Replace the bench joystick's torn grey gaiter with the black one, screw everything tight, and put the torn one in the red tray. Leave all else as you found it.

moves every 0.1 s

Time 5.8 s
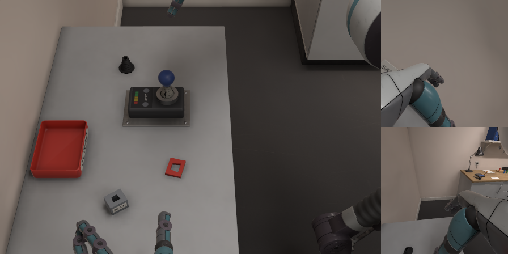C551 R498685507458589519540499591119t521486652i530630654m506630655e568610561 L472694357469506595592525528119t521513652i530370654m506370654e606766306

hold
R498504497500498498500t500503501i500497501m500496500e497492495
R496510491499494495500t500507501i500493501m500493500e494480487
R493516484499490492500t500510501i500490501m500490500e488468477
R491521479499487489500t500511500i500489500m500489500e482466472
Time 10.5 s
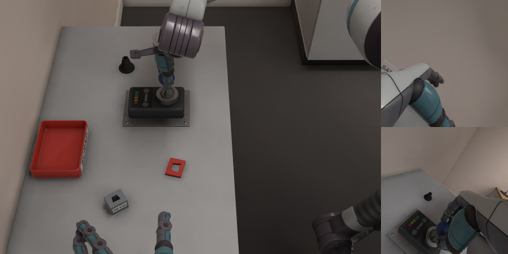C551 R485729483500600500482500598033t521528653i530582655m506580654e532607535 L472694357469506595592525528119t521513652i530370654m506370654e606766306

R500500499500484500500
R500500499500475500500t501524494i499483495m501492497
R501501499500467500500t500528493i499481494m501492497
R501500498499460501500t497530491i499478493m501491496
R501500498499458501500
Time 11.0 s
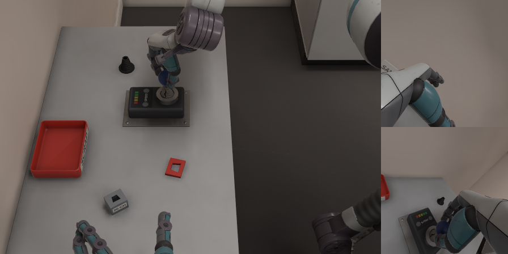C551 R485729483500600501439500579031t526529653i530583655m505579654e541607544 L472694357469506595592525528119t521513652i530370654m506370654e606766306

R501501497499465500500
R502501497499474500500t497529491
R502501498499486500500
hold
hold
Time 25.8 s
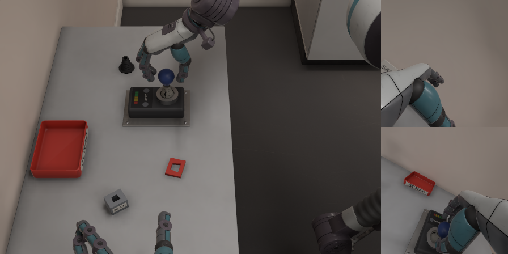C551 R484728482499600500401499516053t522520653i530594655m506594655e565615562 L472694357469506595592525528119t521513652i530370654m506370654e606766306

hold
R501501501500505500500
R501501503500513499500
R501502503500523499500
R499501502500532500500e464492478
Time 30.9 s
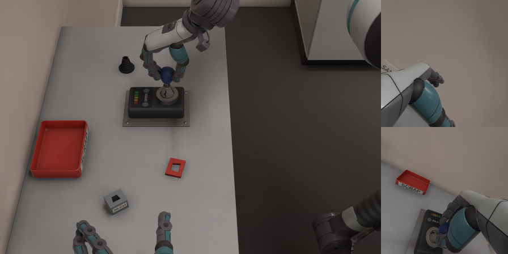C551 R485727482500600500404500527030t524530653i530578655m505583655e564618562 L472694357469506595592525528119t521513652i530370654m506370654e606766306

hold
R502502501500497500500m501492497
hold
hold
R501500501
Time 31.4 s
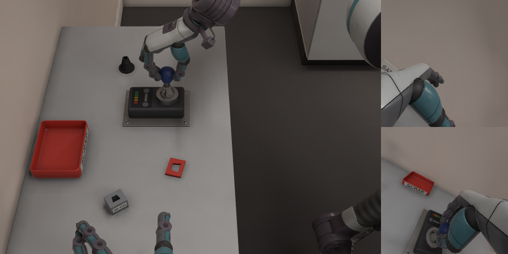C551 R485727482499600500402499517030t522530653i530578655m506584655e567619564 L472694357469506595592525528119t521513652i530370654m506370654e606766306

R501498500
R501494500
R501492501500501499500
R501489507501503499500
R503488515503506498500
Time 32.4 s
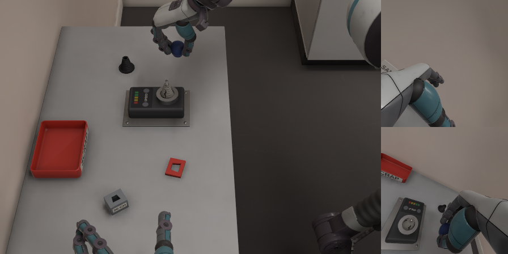C551 R491724503507599508407503538030t520529653i530577654m506584655e577610564 L472694357469506595592525528119t521513652i530370654m506370654e606766306

R511526544508515495500
R508536534508515495500
R505542525508515496500e472534504
R503542514507512496500e471543506
R501536506506509497500e481555511
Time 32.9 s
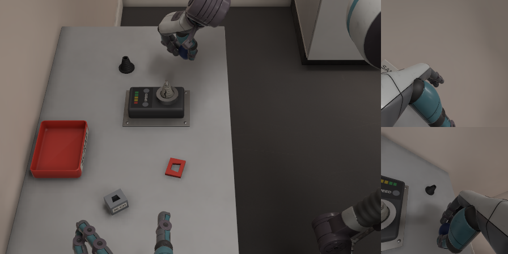C551 R495743519519597518421504561030t520529653i530577654m506584655e569621566 L472694357469506595592525528119t521513652i530370654m506370654e606766306

R501529502505507498500e487551510
R502524501503506499500e486530502
R500515500502504500500e487511497
hold
hold
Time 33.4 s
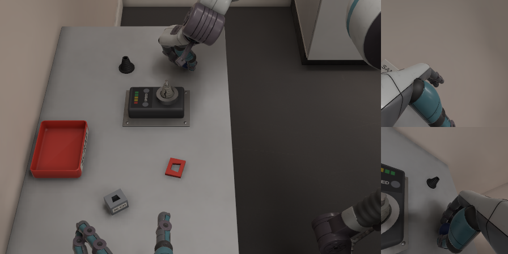C551 R495752520522596520426503567030t520529653i530577654m506584655e563636567 L472694357469506595593525528119t521513652i530370654m506370654e606767306

hold
R501501501
R500503501
R500506500
R500506500t501518496i499490497m501491497
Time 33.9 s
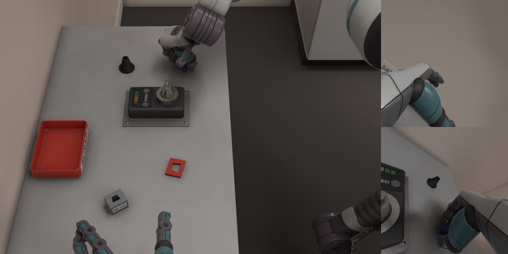C551 R495754520522596520426503567030t520529653i530577654m506584655e562636567 L472694357469506595592525528119t521513652i530370654m506370654e606767306

R500504500
R499502500
hold
R500501500
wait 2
Rt501509499i500495499m500496499
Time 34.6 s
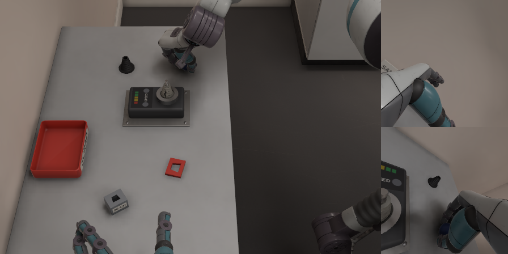C551 R495754520521596520426503567031t520529653i530577654m506584655e561636567 L472694357469506595592525528119t521513652i530370654m506370654e606767306

R500502500t499500500i500499500m500499500
Rt500499500i500501500m500501500
hold
R501501500t501500500i500502500m500501500
Rt501499500i500502500m500501500
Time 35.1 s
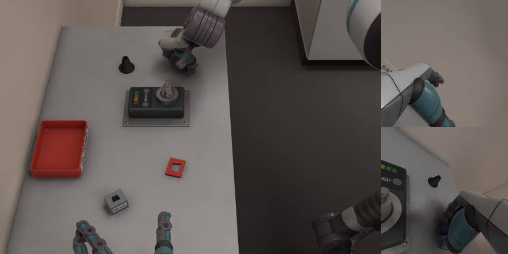C551 R495755520521596520426503567035t520527653i530578655m506586655e561636567 L472694357469506595592525528119t521513652i530370654m506370654e606767306

R501497499t501496500i500506500m500505500
R501493499t501492499i500512500m500509499
R500485499499501500500t501491500i500516500m500511499
R500477499499502501500t500490500i500515500m500510500
R500469499498503502500t500493500i500511500m500507500e513479501
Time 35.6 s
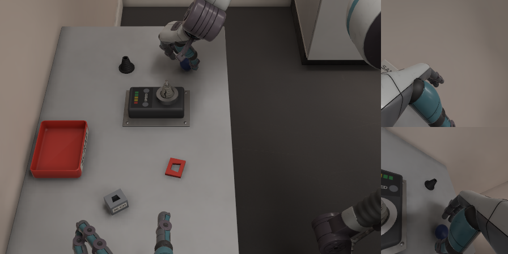C551 R496747519521596518427503569061t521516653i530596655m506598655e565635568 L472694357469506595592525528119t521513652i530370654m506370654e606767306

R499463499498503503500t500496500e511466496
R496459492498504504500t501500500e509467495
R495459482497506504500t500501500e505480496
R493464471496506505500t500501500e493487492
R490472464497506505500e478484486
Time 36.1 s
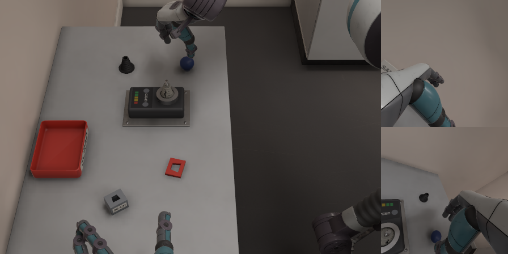C551 R493728510513598511433500575065t521515653i530600655m506601654e568622566 L472694357469506595592525528119t521513652i530370654m506370654e606766306

R489483457497506504500e463479476
R488489454497506504500
R488496452497505504500
R489503454496505505500
R492518466495506505500
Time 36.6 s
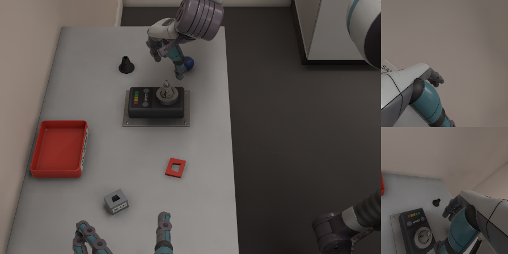C551 R487725486506600505441499581065t521515653i530600655m506601654e546611550 L472694357469506595592525528119t521513652i530370654m506370654e606766306

R496532481496506504500
R498538494496504503500
R500534499497503503500
R501525501498503503500
R501518501
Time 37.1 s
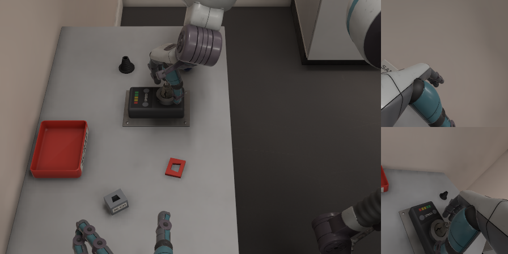C551 R486742483501600501447500585065t521515653i530600655m506601654e534617543 L472694357469506595592525528119t521513652i530370654m506370654e606766306

R500512500499501501500
R500509500
R500506501
R500504501
R500502500
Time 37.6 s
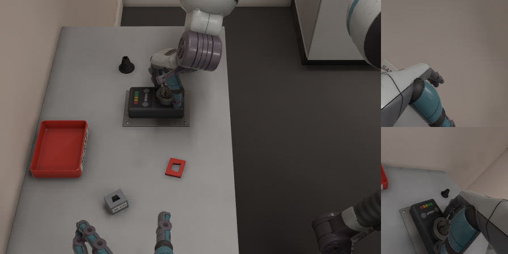C551 R486746483500600500448500585065t521515653i530600655m506601654e532620542 L472694357469506595592525528119t521513652i530370654m506370654e606766306

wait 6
R500500499
Ri500501500
hold
hold
R500500499t500503500i500497500m500497500
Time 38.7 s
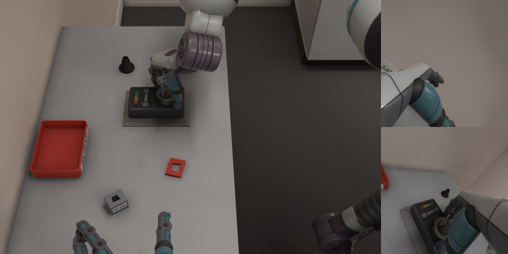C551 R486746482500600500448500585066t521515653i530601655m506601654e531620542 L472694357469506595592525528119t521513652i530370654m506370654e606766306

R499499499t500505500i500495500m500495500
R499499499t500505500m500495500
Rt500505500i500495500m500495500
Rt500504500i500495500m500495500
Rt500504500i501500500m500495500
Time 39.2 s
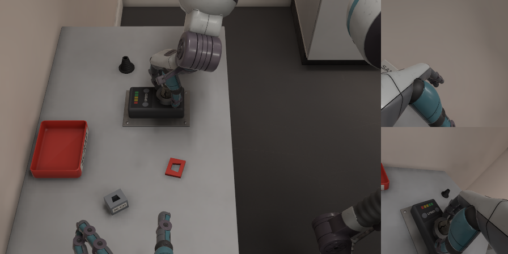C551 R485745482500600500448500585054t521521653i530596655m506594654e531619542 L472694357469506595592525528119t521513652i530370654m506370654e606766306

Rt500499500i500501500m500495500
R500500499500499500500t500504500i500496500m500499500
R500500499500494500500t501517497i499487498m500495498
R500500500500488500500t502529494i500480496m500491497e511503512
R500500500499481501500t502532492i500478495m501489497
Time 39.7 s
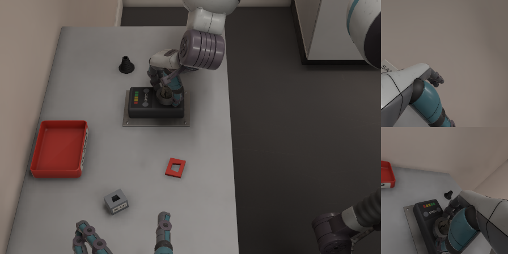C551 R485745482500600500441500580049t522523653i530595655m505592654e533620544 L472694357469506595592525528119t521513652i530370654m506370654e606766306

R500500500499475501500t502532492i500477495m501488497
R500500500500468500500
R500500501500464500500t503532492
R501500501499463501500
R501500501499465501500
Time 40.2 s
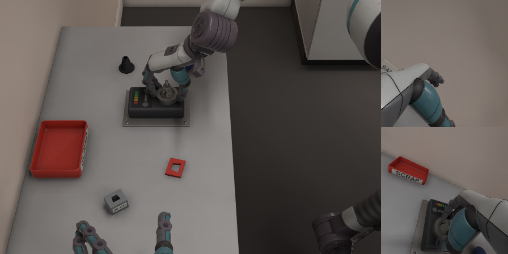C551 R485745483500600501405500530048t522524653i531594654m505591654e550621556 L472694357469506595592525528119t521513652i530370654m506370654e606766306

R501500501499472500500
R501500501499480500500
R501500500499489500500
hold
hold
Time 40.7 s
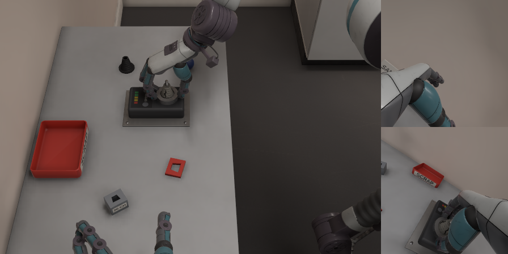C551 R485745483500600500400500505048t522524653i531594654m505591654e559620561 L472694357469506595592525528119t521513652i530370654m506370654e606766306

R499499502499503500500t501525495i499483497m501491498
R497498504500505500500t500508499i499494499m500497499
R494497508500507500500t500500499i500501500m500501500
R490497513500507500500t499500500
R486498517500507500500i500502500m500503500
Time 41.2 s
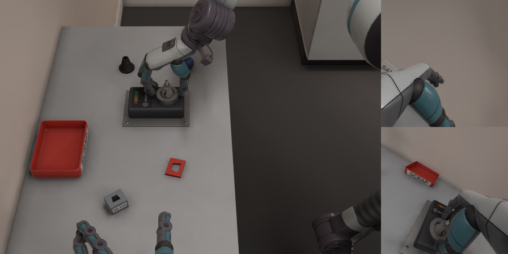C551 R484744486500600500401500512055t522517653i531594654m505591654e559621561 L472694357469506595592525528119t521513652i530370654m506370654e606766306

R482499518500506500500t500504500i500502500
R477499516500506500500t501505499i500504500m500504500
R474499511500507500500t504503499i500507500m500507500e487495491
R473499503501507500500t506503500i499507500m500508500e479495487
R476500494501507500500t508503500i499504500e474496484
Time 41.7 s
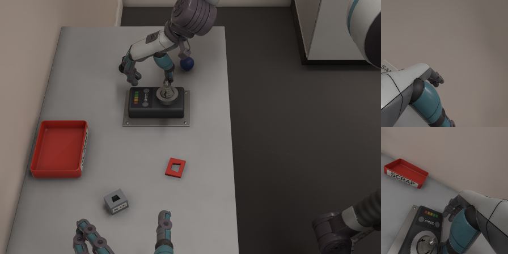C551 R472744493501600500403500523065t514515652i531602654m505600654e555619559 L472694358469506595592525528119t521513652i530370654m506370654e606766306

R481500486500508501500t510502501i499500500e473497483
R488500479500508501500t512499501e471497480
R499500475500508500500t513495501
R509500476500507500500t510490501
R518500481500507500500t505488501
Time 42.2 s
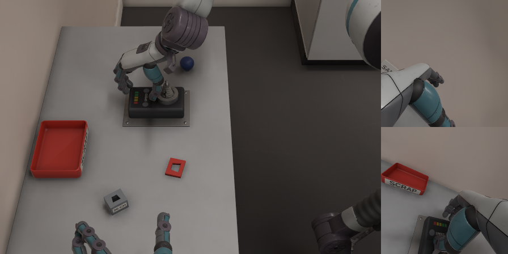C551 R468744483500600500405500532056t528525652i530601655m505601654e543616550 L472694357469506595592525528119t521513652i530370654m506370654e606766306

R524500488499507500500t500485501
R527500498499507500500t496487501
R526501507500506500500t494490500
R521501515500506500500t493494500
R516502521500506500500t491498500
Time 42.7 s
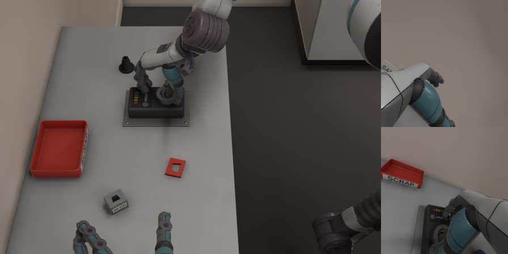C551 R481744484499600499410500544075t528506653i530601655m505601654e546619553 L472694357469506595592525528119t521513652i530370654m506370654e606767306

R507501525500506499500t491502500
R499501526501506499500t492506500
R489500523501506500500t495508500
R482500518501506500500t498509500
R476500510500506500500t501510500
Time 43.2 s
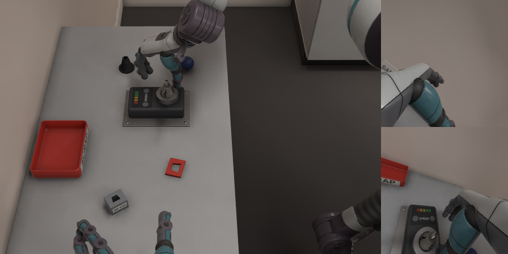C551 R478744495500600500415500553072t514509653i530601655m505601654e554621559 L473694357469506595592525528119t521513652i530370654m506370654e606767306

R475500501500506500500t505511501
R477500491501506500500t509509501
R482499483501507501500t512504501
R491499476500507501500t513498501
R501500474500507500500t511492501
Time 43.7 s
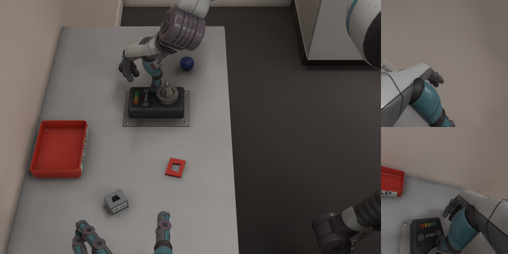C551 R469743489500600500421500561053t523527652i530601655m505601654e542618550 L472694357469506595592525528119t521513652i530370654m506370654e606766306

R512500477500506500500t506489501
R520500482500506500500t502485501
R526500490500506500500t496484501
R528501499500506500500t493486500
R526501509500506499500t491490500
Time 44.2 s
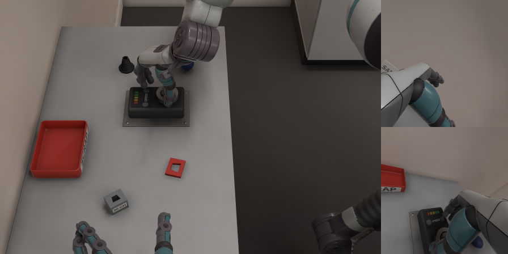C551 R479743483499600500428500569070t530511654i530601655m505601654e537617546 L472694357469506595592525528119t521513652i530370654m506370654e606766306

R522501517500506499500t490497500
R514501522500505500500t490502500
R506501525500505500500t493505500
R496501524500506500500t496507500
R487500521501506500500t499508500
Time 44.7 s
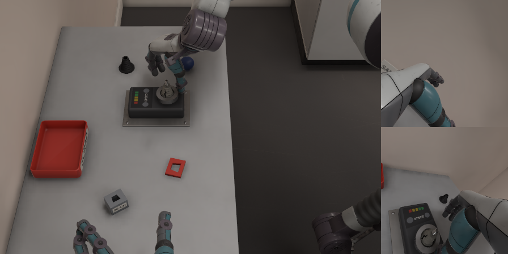C551 R485743494500600499435500576074t517507653i530601655m505601654e547620554 L472694357469506595592525528119t521513652i530370654m506370654e606766306

R480500514501506500500t502509500
R476500506501506500500t505509500
R476500496500506500500t508507500
R478500487500506500500t511503501
R485499479500507500500t513497501
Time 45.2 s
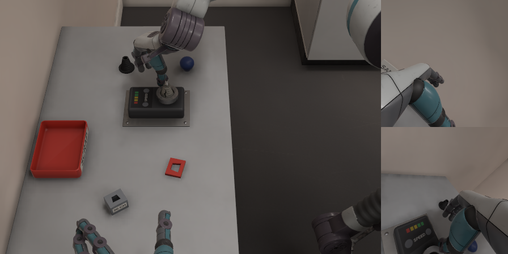C551 R474743496500600500443500582055t518526652i530601655m505601654e541619550 L472694358469506595592525528119t521513652i530370654m506370654e606766306

R495499474501507500500t511491502
R506500474501506500500t507487501
R515500477500506500500t502483501
R523500484500506500500t496484501
R527501492500506500500t493487500
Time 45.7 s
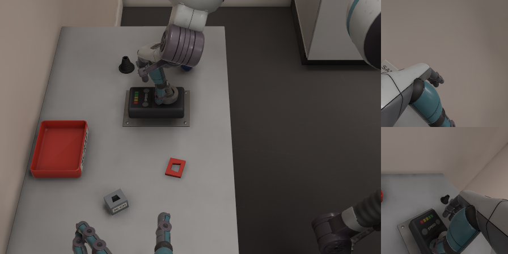C551 R478743485499600500453500589069t531512653i530601655m505601654e531616540 L472694357469506595592525528119t521513652i530370654m506370654e606766306

R528501502500505500500t492492500e506504508
R526501509500505499500t491498500e512507515
R523501514500505499500t491503500e515506517
R520501516500506499500t493506500
R517496518500506500500t497507500
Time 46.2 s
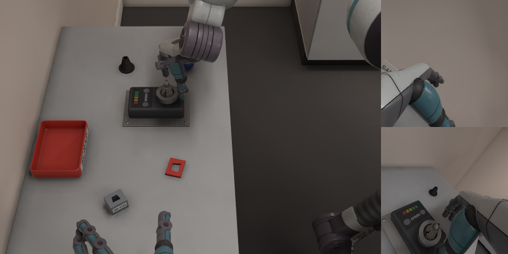C551 R491743491500600500463500593072t519509653i530601655m505601654e537619547 L472694357469506595592525528119t521513652i530370654m506370654e606766306

R513493516500506500500t501506500
R508494499500506500500t503504500
R501499479501506499500t503503500
R490503469501505499500
R481507471501505499500
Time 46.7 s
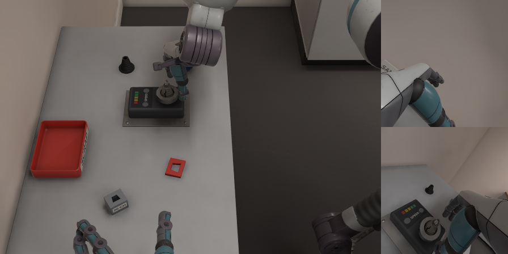C551 R491742485500600500473500596066t521515653i530601655m505601654e534617543 L472694357469506595592525528119t521513652i530370654m506370654e606766306

R480509482
R485510493
R493506499
R498502500
hold
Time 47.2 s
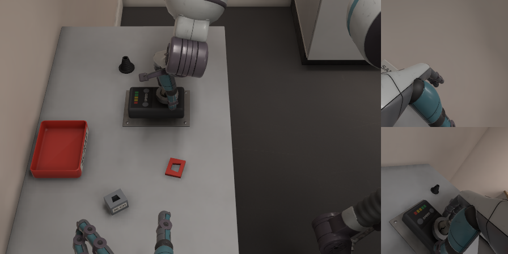C551 R486745482500600500474500597066t521515653i530601655m505601654e525618535 L472694357469506595592525528119t521513652i530370654m506370654e606766306

hold
hold
hold
R500500501500515500500
R500500501500531500500
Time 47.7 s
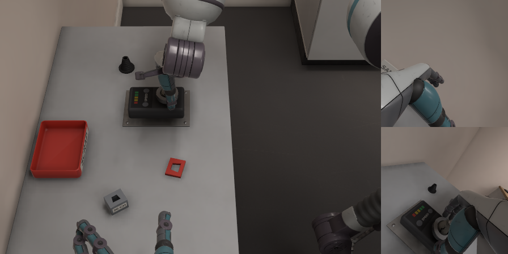C551 R486745482500600500488500599066t521515653i530601655m505601654e525618535 L473694357469506595592525528119t521513652i530370654m506370654e606766306

R500501500500544500500
R500501500500550500500e489513494
R501500501500547499500
R501500502500539499500
R501500501500523499500
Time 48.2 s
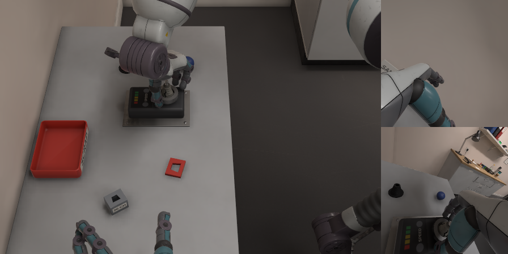C551 R486745482499600500560500580066t521515653i530601655m505601654e520623532 L472694357469506595592525528119t521513652i530370654m506370654e606766306

hold
R500500500
hold
Rt500502500i500498500m500499500
R498500499t500501500i500495500m500495500
R496500497i500495500
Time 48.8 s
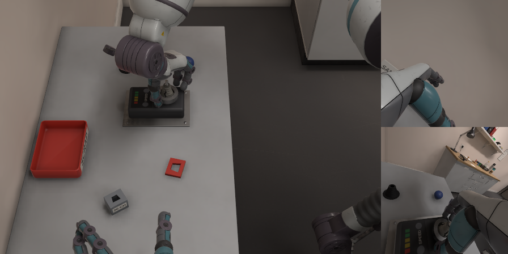C551 R486745482500600500562500579065t521515653i530600655m505601654e520624532 L472694357469506595592525528119t521513652i530370654m506370654e606766306

R497500497i500495500m500495500
Ri500495500m500496500
Ri500495500m500496500
Rt500499500i500501500m500496500
Ri500501500m500496500
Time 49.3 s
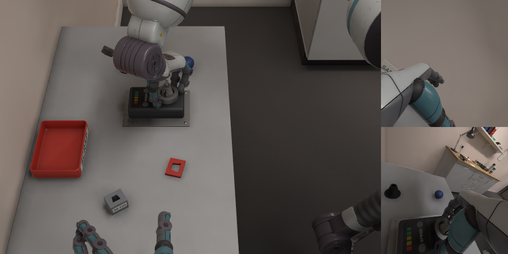C551 R486745481500600500562500579058t521515653i530594655m506593654e519623531 L472694357469506595592525528119t521513652i530370654m506370654e606766306

R499500500500499500500m500496500
R500500500500491500500m500499500
R500500500500481500500t500506500i500497500
R500499500500468500500t501513499i500493499m501498499e503493500
R500500500500459501500t501518498i500489498m501495499
